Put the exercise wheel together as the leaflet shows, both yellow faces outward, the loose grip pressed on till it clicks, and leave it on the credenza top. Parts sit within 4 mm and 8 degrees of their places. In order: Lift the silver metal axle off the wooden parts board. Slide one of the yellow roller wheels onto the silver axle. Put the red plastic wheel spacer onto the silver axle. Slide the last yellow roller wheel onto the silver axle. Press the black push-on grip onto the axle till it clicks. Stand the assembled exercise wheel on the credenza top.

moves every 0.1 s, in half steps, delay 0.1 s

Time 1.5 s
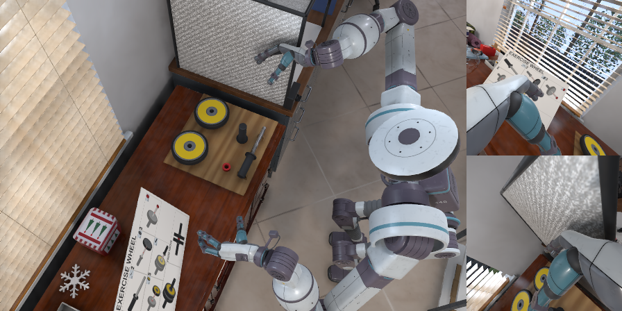C562 R536809505422552465473523594119t521486652i530630654m506630655e673801567 L496838360463547580592505540119t521513652i530370654m506370654e591913294

hold
B499502500
B496506499
B492512497
B488518496
B485524495
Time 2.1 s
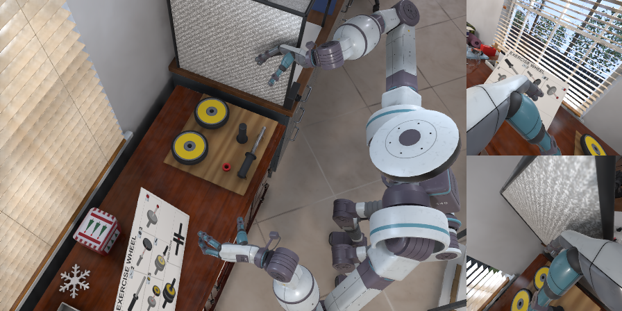C562 R539810502422552465473523594119t521486652i530630654m506630655e677801562 L498838357463547580592504539119t521513652i530370654m506370654e593913290

B482529494
B480533493
B478535493
B477537493
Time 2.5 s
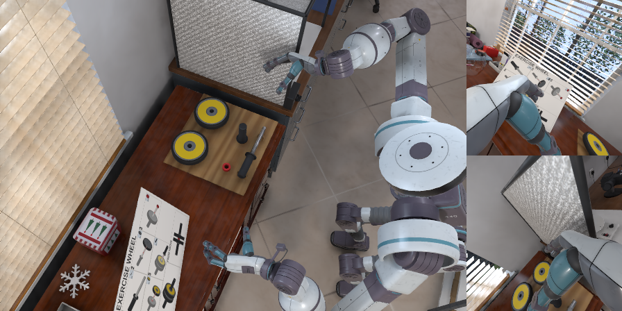C562 R546809492421552466475523594119t521486652i530630654m506630655e686801548 L502838348465547581592505538119t521513652i530370654m506370654e597913277

B477537493
B477537493
B478535493
B480532493
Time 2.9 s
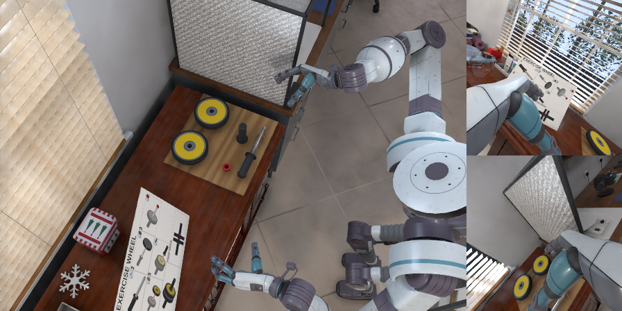C562 R557809476421552468477523595119t521486652i530630654m506630655e697801532 L510838333466547582593504536119t521513652i530370654m506370654e602913263

B483528494
B485524495
B488519496
B492513497
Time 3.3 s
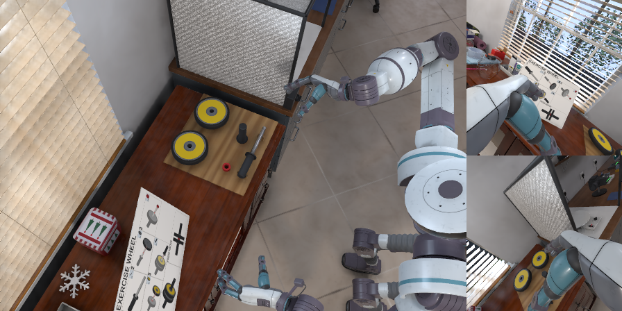C562 R563809467420552470478522595119t521486652i530630654m506630655e704801520 L514838325468547582594504534119t521513652i530370654m506370654e605913253

hold
hold
hold
hold
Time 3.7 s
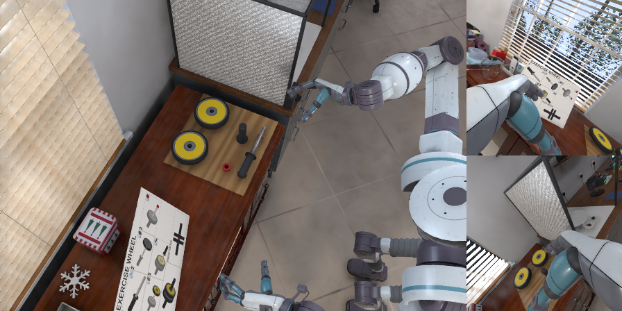C562 R564810466420552470479523595119t521486652i530630654m506630655e705801519 L515838324468547582594504534119t521513652i530370654m506370654e606913251

hold
hold
hold
hold
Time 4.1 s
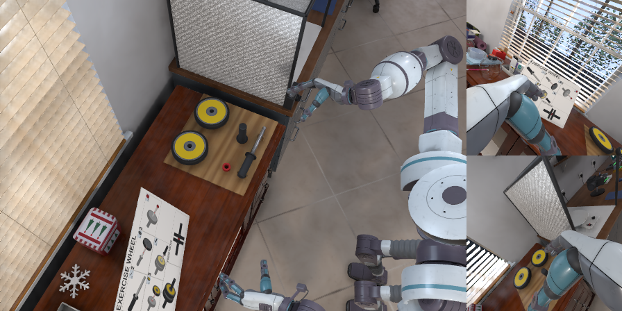C562 R565809466420552470479522595119t521486652i530630654m506630655e705801519 L515838323468547582594505534119t521513652i530370654m506370654e606913251

hold
R499500502
R495500506e495508502
R489504512e495514504
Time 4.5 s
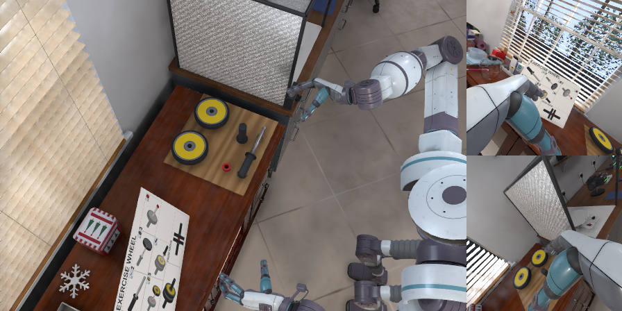C562 R564809466420552470479522595119t521486652i530630654m506630655e705801519 L515838323468547582594505534119t521513652i530370654m506370654e606913251

R485508517497502501500e490522506
R480508521e483530507
R475510526e480536508
R469514529497500501500e476542508
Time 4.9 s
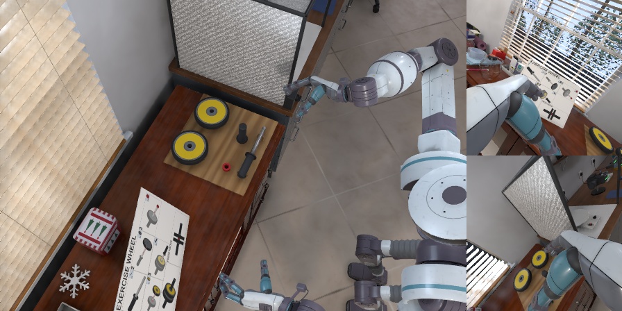C562 R560811471420552470479524595119t521486652i530630654m506630655e702807520 L515838323468547582594504534119t521513652i530370654m506370654e606914251

R465516529e470544509
R458520528
R452524527500500500500
R447528524501500498500e448546509
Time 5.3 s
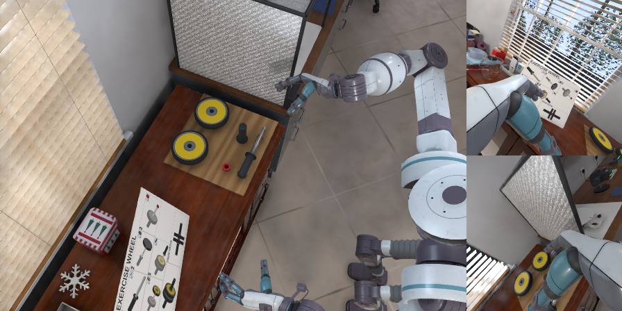C562 R550816477420551468479525594119t521486652i530630654m506630655e695816522 L515838323468547582594505534119t521513652i530370654m506370654e606913251

R441530519502498496500e443546506
R437530512504496497500e440540503
R434534506505496496500e430538500
R430532500506496497500e427532498
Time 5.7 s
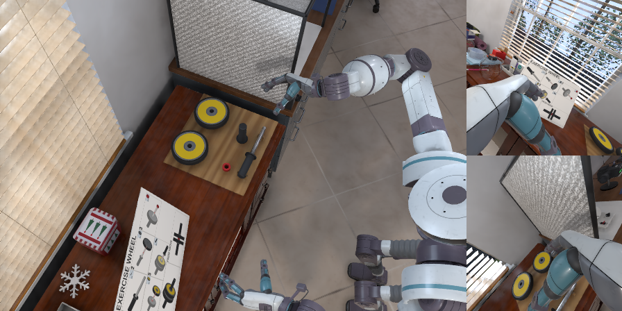C562 R539821479422554468477524594119t521486652i530630654m506630655e682825522 L515838323468547582594505534119t521513652i530370654m506370654e606913251

R427530494508496497500e428522496
R427528489511494497500e427516494
R429526486512494495500e423512492
R431524480513494496500e426508491
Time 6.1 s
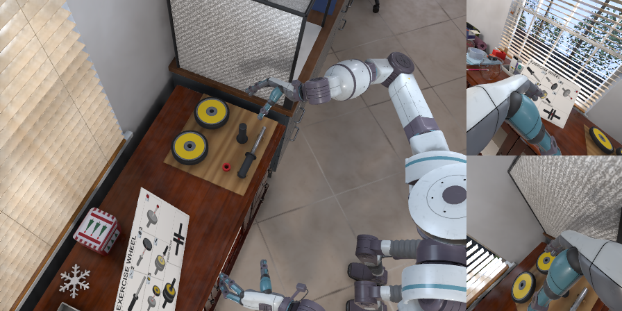C562 R524828477426559468473518595119t521486652i530630654m506630655e667829521 L515838323468547582594504534119t521513652i530370654m506370654e606914251

R432518478513494496500e431500489
R438514477513494496500e435494487
R444512478513494496500e441492487
R452510480515494497500e447492488
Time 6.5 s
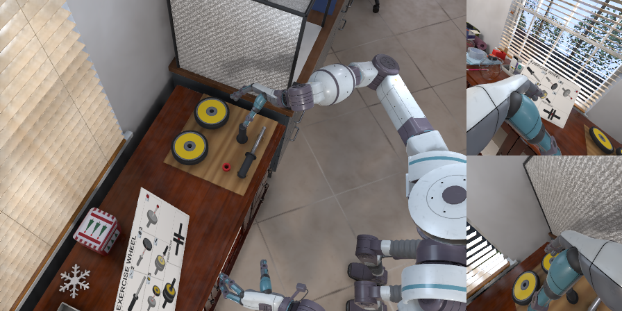C562 R511831473429564470469510595119t521486652i530630654m506630655e653828518 L515838323468547582594505534119t521513652i530370654m506370654e606913251

R458508481513496498500e454492489
R464504483513496498500e461488489
R470502484510496498500e467488490
R479500489507498499500e477490493
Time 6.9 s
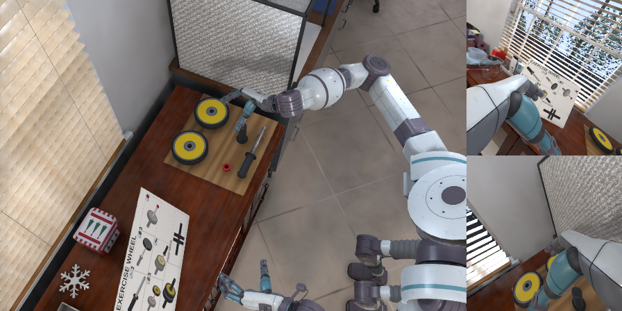C562 R503833470432568474466502594119t521486652i530630654m506630655e644826516 L515838323468547582594505534119t521513652i530370654m506370654e606913251

R486504493505500498500e486496497
hold
hold
R500498500
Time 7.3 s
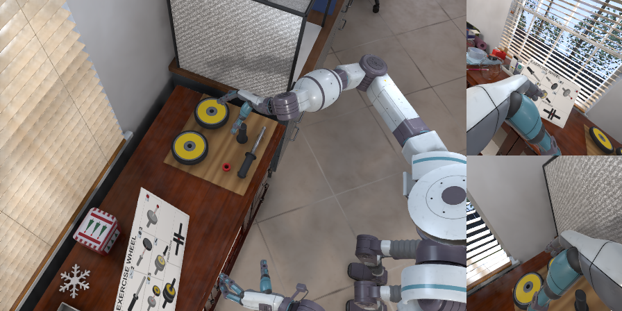C562 R501833469432569475466500594119t521486652i530630654m506630655e642825515 L515838323468547582594504534119t521513652i530370654m506370654e605914251

hold
hold
R497506505 L498504512495502502500t500498501i500502501m500503500
R495510513501504498500 L496506529489506503500t500494501i500506501m500506500
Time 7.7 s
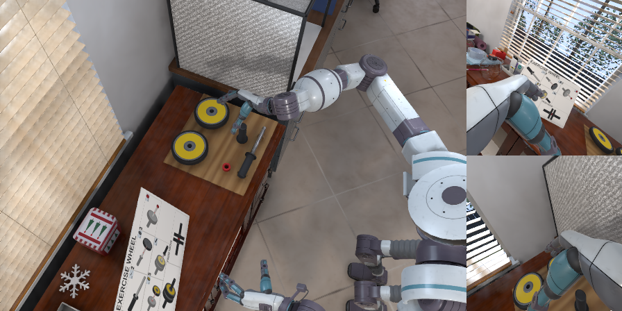C562 R501833469432569475466500594119t521486652i530630654m506630655e642825515 L515839324468548582594505534119t521513652i530371654m506370654e605913251

R493520523503508495500 L493512557481510506500t500491501i500509501m500509500
R491526531502510492500 L491516579476512508500t500490501i500510500m500510500
R488532536502512492500 L492518597472514510500t500490500i500510500m500511500
R487534538502514492500 L497518606470514509500t500489500i500510500m500511500
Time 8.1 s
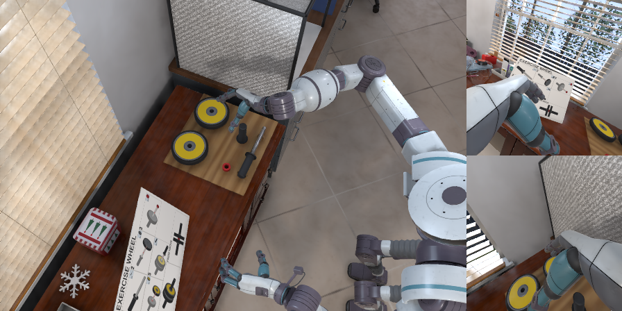C562 R499838475434573481472500596119t521486652i530630654m506630655e640826515 L513842339472559575596515524098t522501654i530384655m506382654e598910254

R488534536502514492500 L500518608470514509500t500489500i500510500m500511500
R489534539502512492500e489502494 L502518609473514509500t500489500i500510500m500511500
R489534539502510492500e491502495 L506520611475512509500t500489500i500511500m500511500
R490534537501510494500e489504494 L508520610475512509500t500490500i500511500m500511500
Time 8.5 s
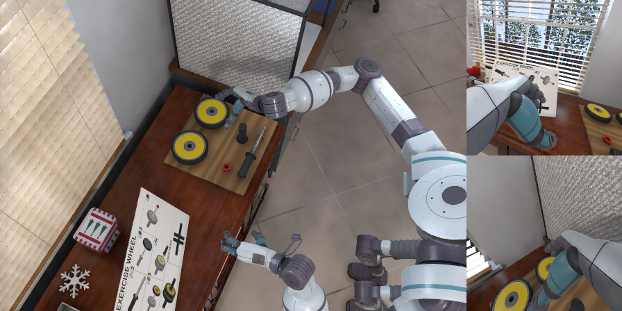C562 R497845483437577487481501598119t521486652i530630654m506630655e637827513 L513847361474572564596525511071t522488653i530397655m506397654e587904263

R489538535500512491500e487506495 L511522609476512508500t500491500i500511500m500511500
R489538535500512491500 L511520609476512508500t500492500i500504500m500505500
R489538535502510492500 L513522610478512507500t500498500i500504500m500504500
R488536536502508492500 L515522609478512507500t500498500
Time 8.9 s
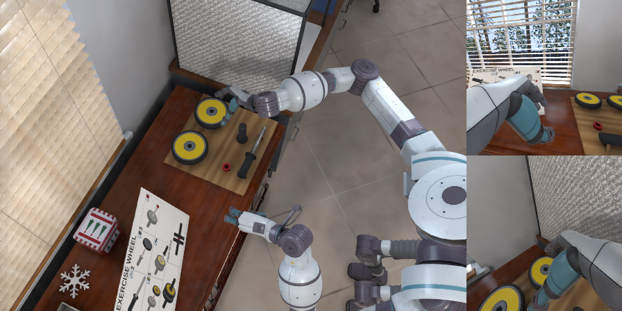C562 R494855492442581492489501599119t521486652i530630654m506630655e634829512 L516852386475582552595531497052t522478653i530406655m506406654e577901277

R489538535502508492500 L518526609478512507500i500504500e469478569
R490540533500510491500 L519526607478512509500t500492499i500506499m500503499e469474569
R490540533500510491500 L517528606478510509500t500499500i500500499m499500500e472474571
R488540532500508491500 L519530607478510507500i500498500m500499500e472472571
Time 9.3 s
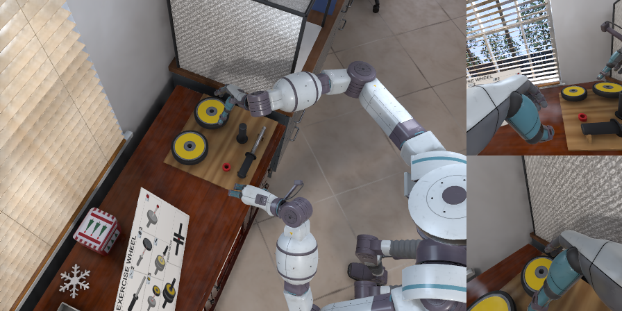C562 R492863499447584496495502600119t521486652i530630654m506630655e631830511 L519859408473588539592535484045t522475653i530410654m506408654e571896292

R488540532502508492500 L522532606478510507500e460450556
R489542530500508491500 L523534604477512506500e463448555
R488540528500508491500 L521536599477512506500e475460566
R489538526499506493500 L524540601478512507500e489476578
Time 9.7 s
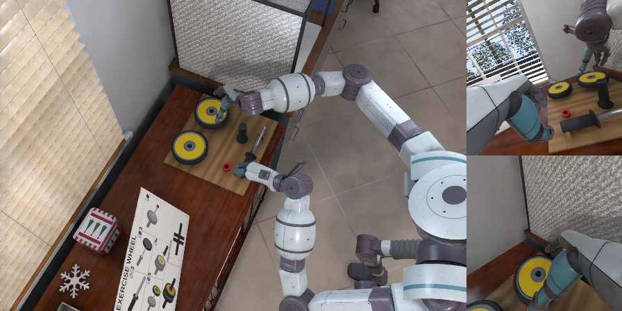C562 R490872505452588499501502600119t521486652i530630654m506630655e627832508 L524866428472592526589535471049t522477653i530408655m506407654e564887306

R493530519501504494500 L526542597478510507500e496480577
R495516513 L524538589481510506500e499480572
R498506504501502498500 L520530566485508503500
L512522542491506504500
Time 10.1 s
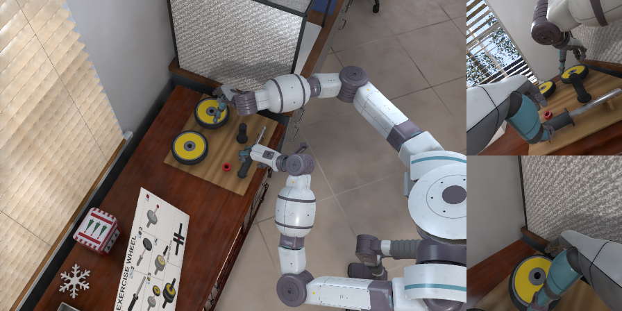C562 R489875508454589499502502600119t521486652i530630654m506630655e625833507 L528873443470594516586534462049t522477653i530408655m506407654e563882321

L506510519
L502504505500502500500
L500500500
hold
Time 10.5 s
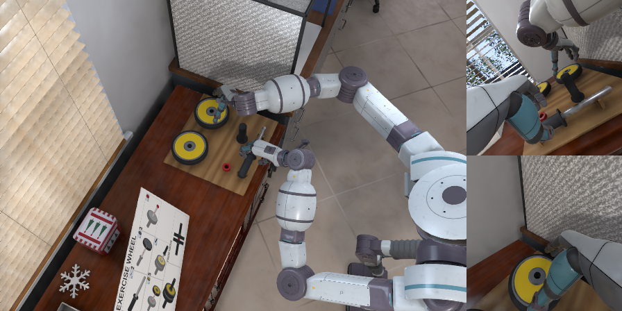C562 R489875508454589500503502600119t521486652i530630654m506630655e625833507 L528875446469594515585534460049t522477653i530408655m506407654e564882323

hold
Rt500496499i500506498m500502499
Rt500486494i500516492m500511494
Rt499477487i500524484m500516489
Rt499476483i500523482m500524482
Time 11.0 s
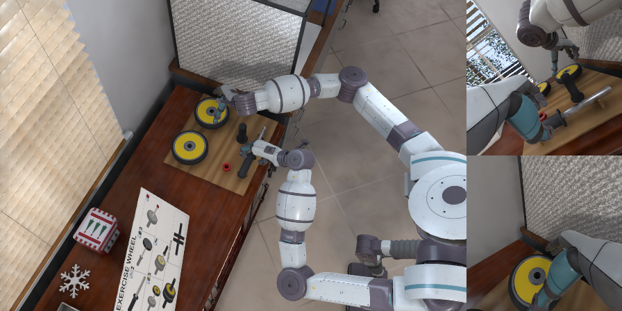C562 R489875508454589500503502600119t521473646i530643648m506640649e625833507 L528875446469594515585534460049t522477653i530408655m506407654e564882323

Rt503482485i500516484m500516486
Rt502491490i500509489m500512489
Rt498496495i500504495m500507494
Rt498499497
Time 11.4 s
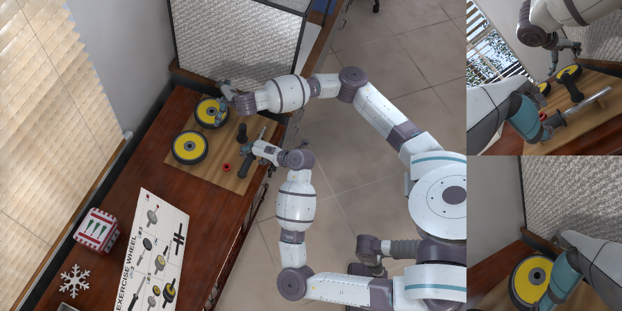C562 R489875508454589500503502600119t521456631i530659631m506659632e625833507 L528875446469594515585534460049t522477653i530408655m506407654e564882323

R500502500 L498502499
R500516500 L493514501
R497532501 L487530502500498500500
R497550501 L482548504
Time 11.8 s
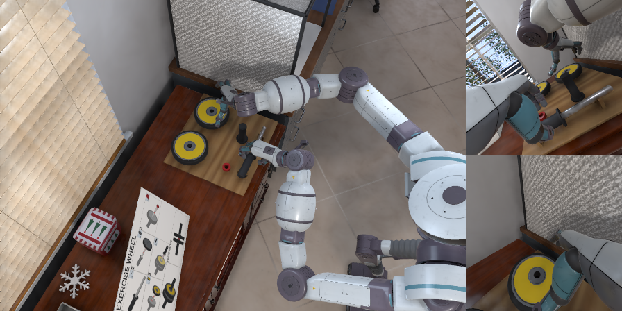C562 R489878508454589500503502600119t520456630i530659631m506661632e625835507 L527878446469594515585534460049t522477653i530408655m506407654e564884322

R497556501e501516498 L481554506e507516490
R501548498 L484542505
R499528497 L491524504
R501512498
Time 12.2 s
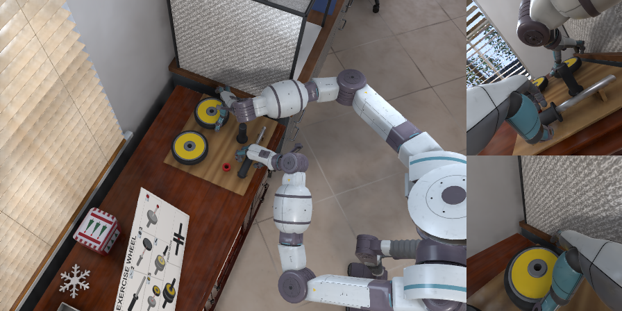C562 R489887508454589500502502600119t520456630i530659631m506661632e625838506 L524886447469594515585534461049t522477653i530408655m506407654e566886321

hold
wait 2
R500502500t501502502i500498502m500498502 L500502500t500498500i500502500m500501500
Rt501505504i500495505m500494505 L500504500t500494500i500505500m500505500
R500502500t501505504m500494505 Li500505500
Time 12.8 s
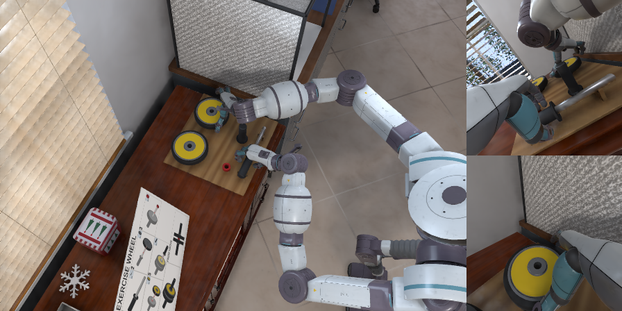C562 R489888508454589500503502600119t521458632i530658633m506658634e625838506 L524887447469594515585534461045t522475653i530410655m506408654e566887321

Rt500504504i500495505m500495505 Lt500495500i500505500m500505500
Rt500504505i500495504m500495504 Lt500496500i500505500m500505500
Rt500503505i500495505m500495505 Lt500496500i500505500m500505500
Rt500504504i500495504m500495504 Lt500496500i500505500m500505500
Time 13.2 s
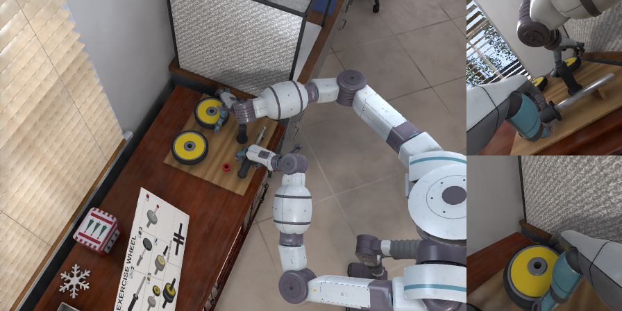C562 R489888508454589500503502600119t521463637i530652638m506652639e625838506 L524887447469594515585534461034t522470653i530415655m506414654e566887321

Rt500503502i500495504m500495504 Lt500495500i501500500m500505500
Rt500503501i500494504m500495504 Lt500494499i500505499m500502500
Rt500503501i500499500m500495504 Lt501479494i500514496m500506498
Rt500502501i500501499m500495503 Lt503466487i499523492m500511495
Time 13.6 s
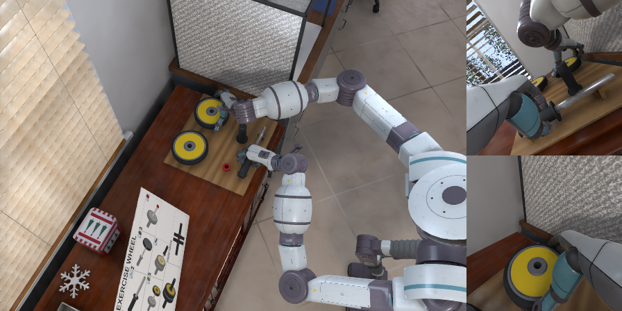C562 R489888508454589500503502600119t521467640i530647643m506646644e625838506 L524887447469594515585534461030t522467654i530417655m506417655e566887321

Rm500495504 Lt504462485i499526491m500513495
Rm500495504 Lt504462485i499527490m501514494
Rm500501500 Lm501514495
hold
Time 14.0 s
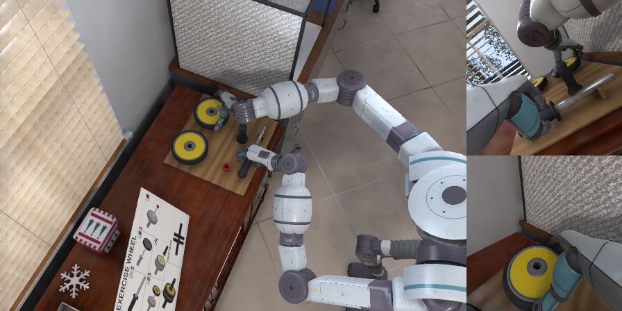C562 R489888508454589500503502600119t521469641i530648641m506641649e625838506 L524887447469594515585534461027t521465653i529418654m506417654e566887321

Rm500502498 Li500527491
Ri500497502m500496502
Rt500496498i500499501m500498501
Rt500499500i500496503m500495503
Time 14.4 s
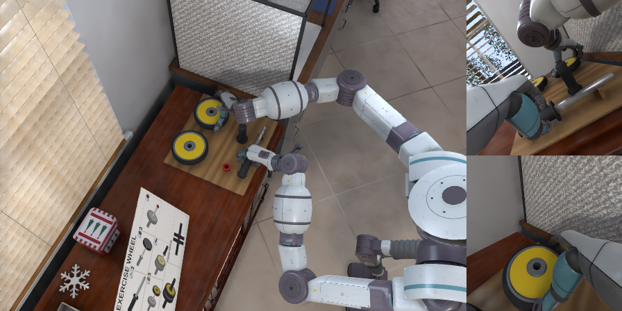C562 R489888508454589500503502600119t521468641i530646642m506641648e625838506 L524887447469594515585534461027t522465653i530418655m506418654e566887321

Rt500501501i500496504m500500499
Ri500495504m500500499
Rt500503501i500495504m500501499
Rt500505502i500499500
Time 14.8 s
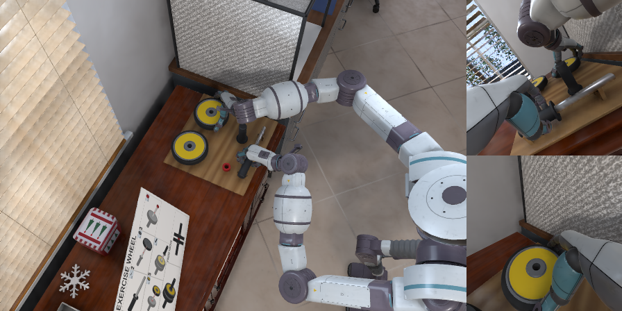C562 R489888508454589500503502600119t521469642i530643646m506641648e625838506 L524887447469594515585534461027t522465653i530418655m506418654e566887321

R498498499t500505503m500501500 L500498500
R498490499t500509504i500490504m500497501 L500492500
R501474498504498500500t501520507i500479508m500491502 L499482497
R505452491512496502500t502534509i499470509m500486503 L496470491501500498500
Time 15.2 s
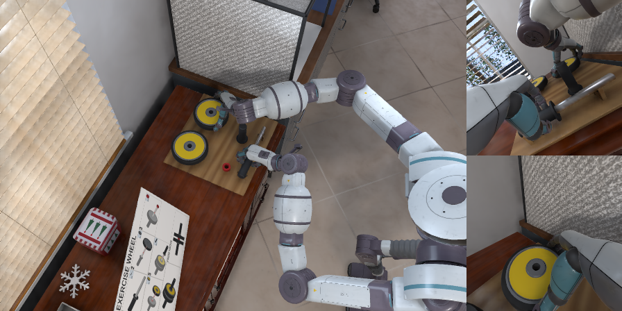C562 R489887508454589500502502600119t521474644i530641647m506640648e625837506 L524886447469594515585534461027t521465653i530418655m506418654e566886321

R506434485521492502500t502534509m500489502 L494464486504500493500
R507426479530490502500t503537509i499470508m500489503e502472505 L490466479509502487500
R507430477535488502500e503472506 L490472477512504481500e495498475
R510432476536488505500m501490502e510478507 L487480477515504481500
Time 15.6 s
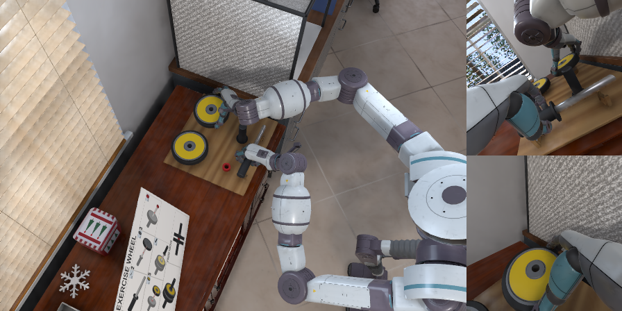C562 R490874505453587512496484599119t521474645i530640648m505636650e626833507 L523880444475595519587530461027t521465653i530418655m506418654e564885318

R512432477536488505500e512480508 L487482482516504479500
R516430477537488506500e512480508 L489486487516504477500
R518428473537488508500e513480509 L489484487515504476500
R519426472537488508500e515478510 L488484485515506476500
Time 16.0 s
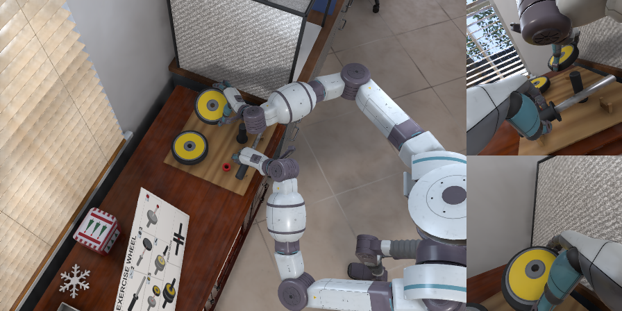C562 R492860501448580530489458590119t522474645i530640648m506636650e628828509 L521876441491595530590520461027t521465653i530418655m506418654e565887315

R521426473537488508500 L488484485516506477500
R521422473536488509500t500536508 L488482485516504477500e502504483
R522422471536488509500 L489484487516504477500e491490473
R525420470536490509500 L487482486516506479500e483480467
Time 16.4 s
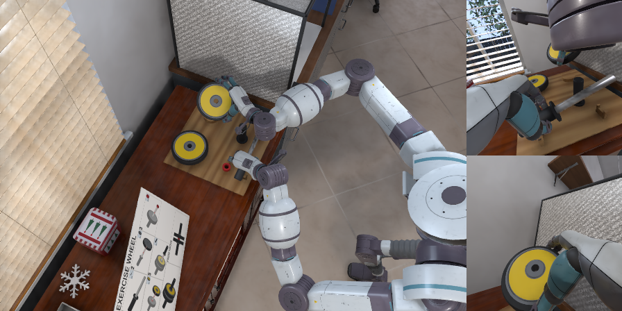C562 R496843495440566544485436575119t522474645i531640648m506636650e632824511 L519873439508591540591509459027t521465653i530418655m506418654e564887311

R525424470536490509500 L485482485516506477500e486486470
R523420469536490512500 L485480485516506477500e486484470
R526424468536490512500 L487482486515506476500e484480469
R526422468536490514500 L487480486515504476500e487482473
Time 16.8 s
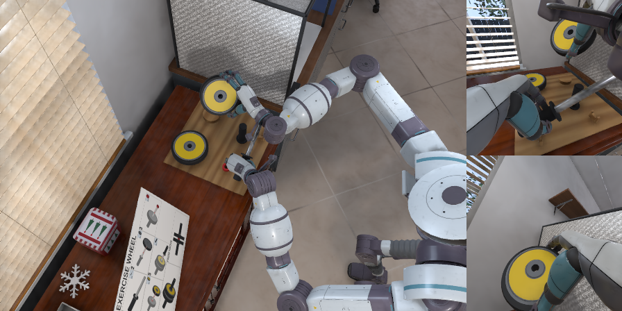C562 R502824489431546556486416552119t522475645i531640648m506636650e636821513 L517869436527583549589498455027t521465653i530418655m506418654e561883305

R526426468536490514500 L487480486516504477500e489484474
R523426469536492514500 L487480486516506477500e489482474
R523430469536492514500 L485478485514506478500e491488482
R521432468536492514500 L486476488515506476500e498498495
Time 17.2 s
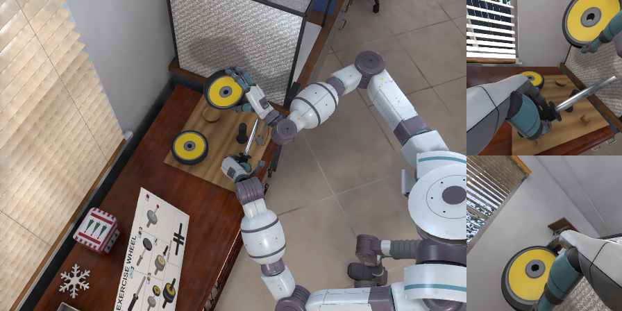C562 R506808482424524561492404528119t521475646i531640648m506636650e640818515 L515864434541571556586488451027t521465653i530418655m506418654e559880300

R521436468537492515500 L489478490515506476500e501502498
R518440469537494515500 L489476490516506477500e497490489
R517444468537494515500 L488476489514506478500e490482484
R514448469536494514500t501534507i497469507m501489501 L488474489514506478500e492488494
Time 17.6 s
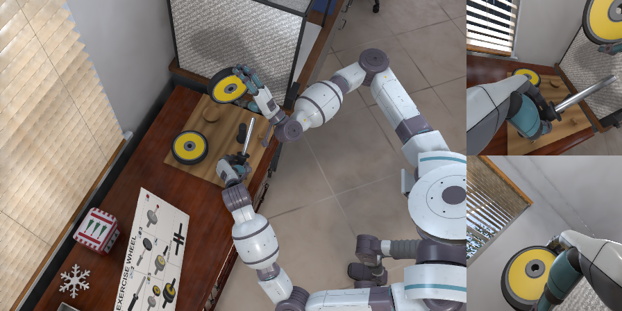C562 R510796476420503561500400504119t521475646i531640648m506636650e643815516 L513860433553559561582481446027t521465653i530418655m506418654e558878298

R514454469536494514500 L489476490515508476500e499500506
R509458469536496517500 L492472494515508476500
R507464470536496517500 L492472494515506476500
R504470471537496515500 L494470495515506476500t506462485m500514494
